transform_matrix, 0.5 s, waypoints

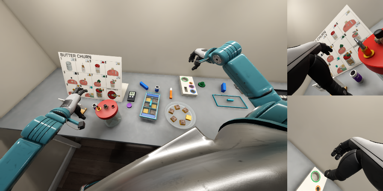R 436 -534 229, 28 -15 -95, 85 -42 32, 44, tips 15 17 125, 24 77 126, 7 76 126. L 500 120 142, 41 -15 -90, -84 31 -44, 96, tips 16 25 116, 21 -119 116, 4 -119 117. Base. Head -27 51. Camera 108 -34 569, 56 -28 -78, -45 -89 0
right matrix: 0.447 0.850 0.280 0.436 0.894 -0.422 -0.148 -0.534 -0.008 0.317 -0.948 0.229; gripper: 0.044; thumb: 0.015 0.017 0.125; index: 0.024 0.077 0.126; middle: 0.007 0.076 0.126
left matrix: -0.343 -0.845 0.410 0.500 -0.939 0.309 -0.150 0.120 0.000 -0.437 -0.899 0.142; gripper: 0.096; thumb: 0.016 0.025 0.116; index: 0.021 -0.119 0.116; middle: 0.004 -0.119 0.117
base: 0.000 0.000 0.000
head: -0.463 0.898

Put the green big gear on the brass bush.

right matrix: 0.695 0.719 0.020 0.401 0.719 -0.695 -0.016 -0.699 0.003 0.025 -1.000 0.124; middle: 0.007 0.076 0.125
left thumb: 0.015 0.026 0.115; index: 0.021 -0.120 0.116
